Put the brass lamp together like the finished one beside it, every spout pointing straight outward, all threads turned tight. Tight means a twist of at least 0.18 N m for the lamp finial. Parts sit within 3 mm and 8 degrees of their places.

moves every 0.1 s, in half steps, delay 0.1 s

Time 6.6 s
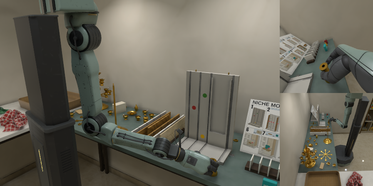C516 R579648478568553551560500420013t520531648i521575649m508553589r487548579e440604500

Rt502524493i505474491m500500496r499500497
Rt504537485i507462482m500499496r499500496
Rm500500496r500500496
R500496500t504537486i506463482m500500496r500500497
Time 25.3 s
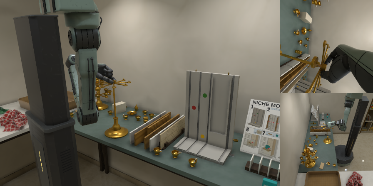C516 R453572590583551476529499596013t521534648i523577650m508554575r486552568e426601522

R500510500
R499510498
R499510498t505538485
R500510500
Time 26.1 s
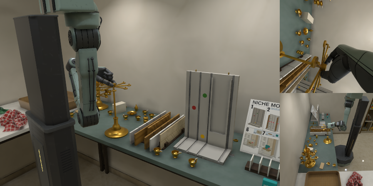C516 R453577590583551476529499596013t521534648i523577650m508554575r486552568e428602519

hold
hold
R500516500
R500538500
R500564500
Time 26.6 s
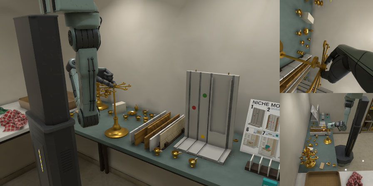C516 R453580590583551476529499596013t521534648i523577650m508554575r486552568e430603516

R500582500t506538485
R502592499
R500594500
R500594500
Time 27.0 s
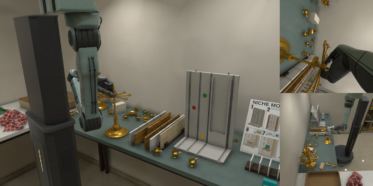C516 R453596590583550475529499596013t522533648i523577650m508554575r486552568e434604508

R500594500
R502588499
R500578500
R500556500
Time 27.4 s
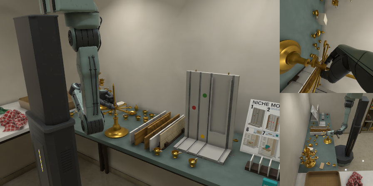C516 R453618590583550475529499596013t522533648i523577650m508554575r486552568e438604500

R500536500
R500524500
R500520500
R500518500
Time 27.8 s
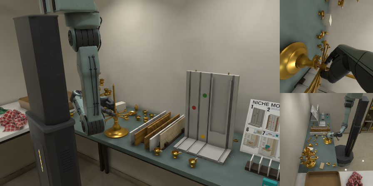C516 R453626590583550476529499596013t522533648i523577650m508554575r486552568e439604499

R500516500
R500510500
hold
hold
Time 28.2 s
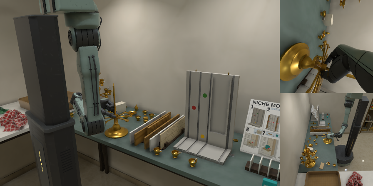C516 R453629590583551476529499596013t521534648i523577650m508554575r486552568e439604499

Rt503520494i501481494
R502502499t501500500i500499500
R502500499t500499500i500501500
hold
Rt501500500i501500500
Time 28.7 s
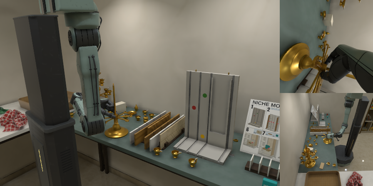C516 R452629590583551476529499596016t520531648i522579650m508554575r486552568e439604499

Rt500499500i501500500
Rt500495500i500504500m500500501r500500501
Rt500494500i499507500m500499506r500498505
Rt499496500i497508500m500499507r500497508
Ri497505500m500500507r500497508
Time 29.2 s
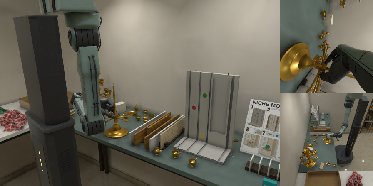C516 R453629590583551476529499596022t520528648i522583650m508554577r486551569e439604499

R500498500t499499500i498502500m499500507r500499506
R500484500t500499500i500499500m499500506r500500504
R498466501i500499500m500500503r500500503
R496454501m500500502
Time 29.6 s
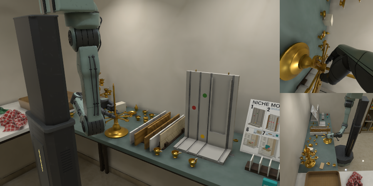C516 R453628590583551476529499596026t519526648i520588650m508553586r486548578e439604499

R491450502500502503500t500497500i500502500m500500502
R469452512502500509500t500494500i500505500
R445456521503496513500
R429450530506492521500
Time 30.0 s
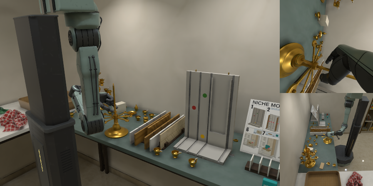C516 R449618591581554476529499596029t519523648i520590650m508553589r486548580e437604502

R430442537507488528500
R464436541506484533500
R505434542504480535500
R540438537504478528500
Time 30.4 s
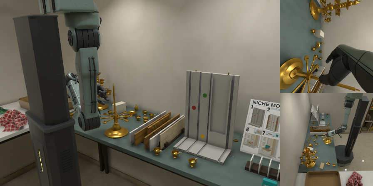C516 R436606600570570486520499598034t519520648i520592650m508553589r486548580e431603512

R560446534503480523500
R568454535502484519500
R571462536502484516500
R575468537501486514500
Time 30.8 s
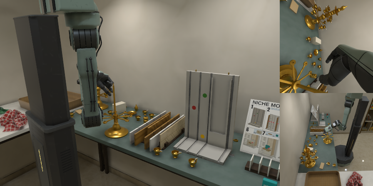C516 R447594608557582497505500600034t519520648i520592650m508553589r486548580e433602518

R578474538500486513500
R581478541500486510500
R586484547500488510500
R590488556500488513500
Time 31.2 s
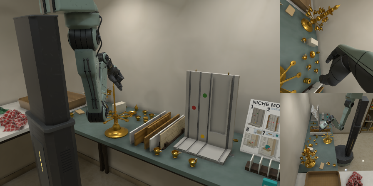C516 R464589617548588503494500600034t519520648i520592650m508553589r486548580e439600529

R594498568498488514500
R595510575500488513500
R587528582499488511500
R576544587499490511500
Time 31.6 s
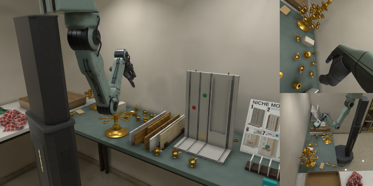C516 R484588631539592506484500599034t519520648i520592650m508553589r486548580e452594542

R561558587500494510500
R544572582502496509500
R531586575501496507500
R520596568499498506500
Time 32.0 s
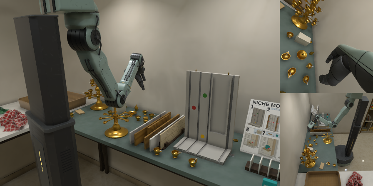C516 R499601650530595506479501598034t519520648i520592650m508553589r486548580e461588551

R511604560501500504500
R501614550502500503500
R496614537
R495606522503500500500
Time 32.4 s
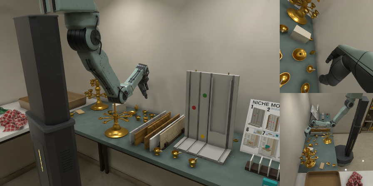C516 R503623663526597505478501598034t519520648i520592650m508553589r486548580e463584556

R494588512
R494564505
R494540502
R494518499500500500500
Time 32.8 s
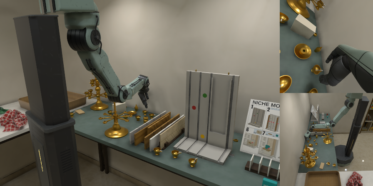C516 R503642667525597505478500598034t519520648i520592650m508553589r486548580e463583557

hold
hold
hold
R498512501
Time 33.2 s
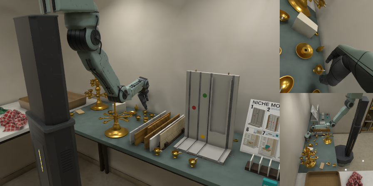C516 R502644667525597505478500598034t519520648i520592650m508553589r486548580e463584557

R498524501
R499532498
R499536498t500502500i500498500
R500534500t500505500i500497500
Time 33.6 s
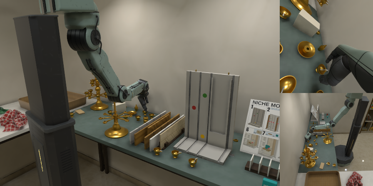C516 R502649667525597505478500598034t519520648i520592650m508553589r486548580e463583557

R500524500t500502500i500499500
R500514500t500504500i500496500
R500508500t500506500i500494500
Rt500510500i500490500
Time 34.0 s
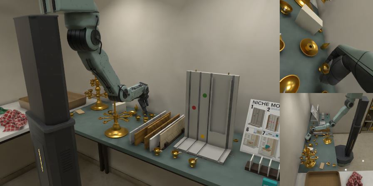C516 R502654667525597505478500598028t520524648i520590650m508553589r486548580e464583558

Rt500510500i501489500
Rt500510500i501488500
Rt500500499i500497499
Rt500504498i500495498m500500498r500500498
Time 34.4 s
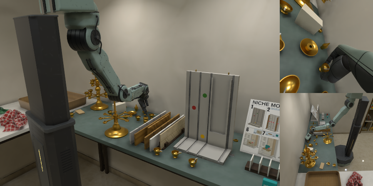C516 R502654667525597506478500598019t519530649i520582651m508553589r486548580e464583558

Rt501509497i501491497m500500496r500500496
hold
Rt501511498i501491498m500500496r500500496
R500496500m500500496r500500497
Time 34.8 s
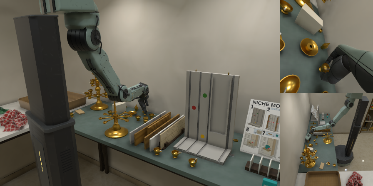C516 R502655667525597505478500598019t520529648i520582650m508553586r486548576e464583558

R500484500m500500496r500500497
R499470498500498500500i501490498m500500496r500501497
R499460496500496500500
R497452490500494500500t501510498m500500496r500501497
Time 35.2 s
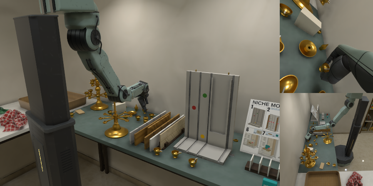C516 R502650666525597506477500597019t520530648i520582650m508553581r486549572e463583557

R496438472500488503500
R496430452500480503500m500500497r500501497
R494432434500478503500m500501498
R488438420497480502500
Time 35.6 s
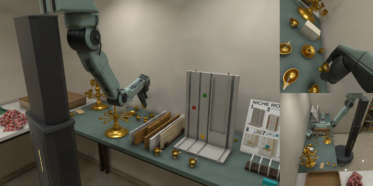C516 R500636659524597509467499594019t520530648i520582650m508553577r486550569e463587552

R479448412497482502500r500502499
R467456406498484501500
R455466401498486501500
R444474399498490501500
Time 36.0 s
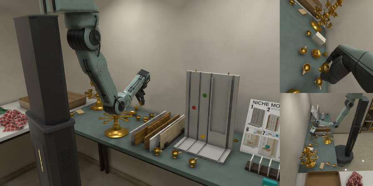C516 R494625640522597513455499589019t520530648i520582650m508554576r486552567e460594539

R433482402497492500500
R425486409497494500500
R425490421
R431496435498498501500
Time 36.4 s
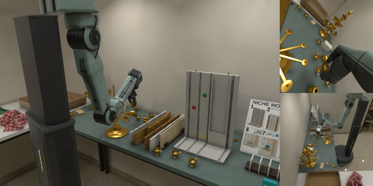C516 R479621619522597514450499587019t520530648i520582650m508554576r486552567e450601522

R444500452
R461502470
R479502483
hold
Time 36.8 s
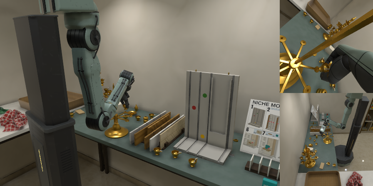C516 R468620610522597514449499586019t520530648i520582650m508554576r486552567e442603510

hold
hold
hold
R500504500
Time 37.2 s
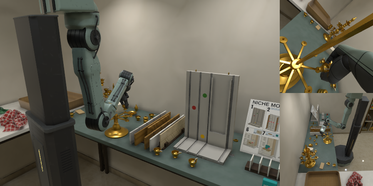C516 R468620609522597513449499586019t520530648i520582650m508554576r486552567e442603510

R500510500
R500512500502498499500
R500510500
R500510500
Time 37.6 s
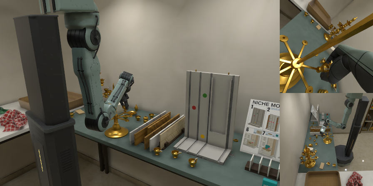C516 R468622610522597514449499586019t520530648i520582650m508554576r486552567e441604509

R500512500
R500512500
R500510500
R500508500
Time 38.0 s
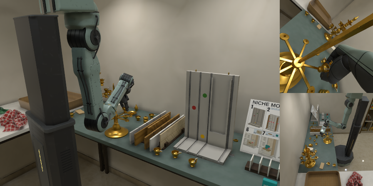C516 R468625610522597514448499586019t520530648i520582650m508554576r486552567e441604508

hold
hold
hold
Rt501506499i501494499
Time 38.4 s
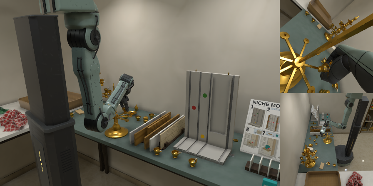C516 R468626610522597514448499586019t520530648i520582650m508554576r486552567e441604507

R500498500t500501500i500499500
Rt500499500i500501500
hold
Rt500499500i500501500
Rt500499500
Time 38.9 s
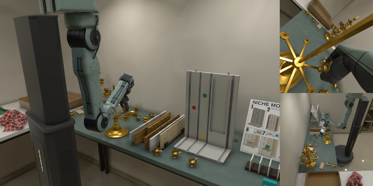C516 R468625610522597514448499586021t520528648i520584650m508554576r486552567e441604507

Rt500496500i499504500
Rt500494500i500506500m500499505r500498505
Rm500498509r500499506
Rt500497500m500498509r500499506
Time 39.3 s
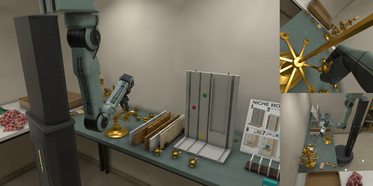C516 R468625610522597514448499586026t519525648i519587650m508554577r486552568e441604507

R500498500t500500501m500500507r500499506
R500482500t500498501i500502500m500501505r500498505
R500464500t500499500i500501500r500498505
R506444501500504500500t500497500i500502500m500500502
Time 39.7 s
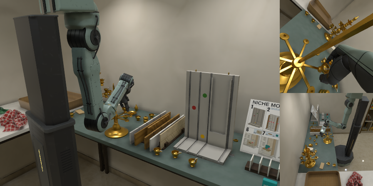C516 R468624610522597514448499586030t519522649i520590650m508552587r486550577e441604508

R520430502498510501500m500500501
R553430506497524502500
R587438510497540505500
R608456511497552505500
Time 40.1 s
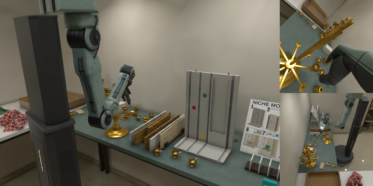C516 R473610610522597512457499590034t519520649i520592650m508553589r486548579e445603516

R616472508498558504500
R615484504498562501500
R612490501499562498500
R610498497500560497500
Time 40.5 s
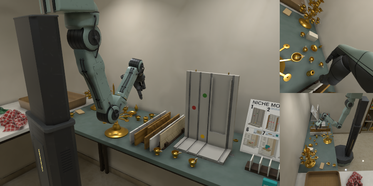C516 R501603611521598499504500600034t519519649i520592650m508553589r486548579e456599527

R607502494500560497500
R604508490499562496500
R603510488499562496500
R599512483499560496500
